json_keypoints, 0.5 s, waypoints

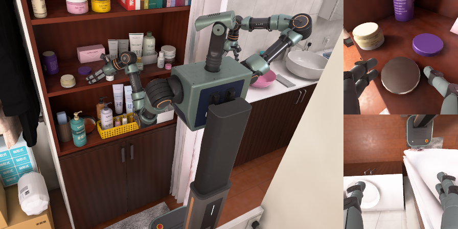R 314 -327 1388, 0 0 -100, 0 100 0, 126, tips 0 -75 146, 12 74 147, -12 74 147. L 560 378 1316, 47 67 -57, 77 -63 -11, 85, tips 0 52 146, 12 -50 147, -12 -50 147. Camera -773 709 2120, 67 -43 -61, -48 -87 8
{"right": {"points": [314.2, -327.0, 1507.7, 314.0, -400.0, 1387.7, 313.9, -253.9, 1387.8], "thumb": [0.0, -74.9, 145.6], "index": [11.5, 73.6, 146.7], "middle": [-11.5, 73.6, 146.7]}, "left": {"points": [503.4, 296.6, 1384.7, 600.2, 344.5, 1310.6, 519.5, 410.6, 1322.3], "thumb": [0.0, 51.7, 145.6], "index": [11.5, -50.5, 147.0], "middle": [-11.5, -50.5, 147.0]}}

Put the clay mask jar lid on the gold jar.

{"right": {"points": [314.4, -326.7, 1507.7, 314.3, -399.8, 1387.7, 314.2, -253.7, 1387.6]}, "left": {"points": [503.9, 295.8, 1380.6, 591.8, 350.6, 1307.3, 528.5, 402.6, 1316.7], "thumb": [0.0, 39.2, 145.5], "index": [11.5, -39.3, 147.0], "middle": [-11.5, -39.3, 147.0]}}
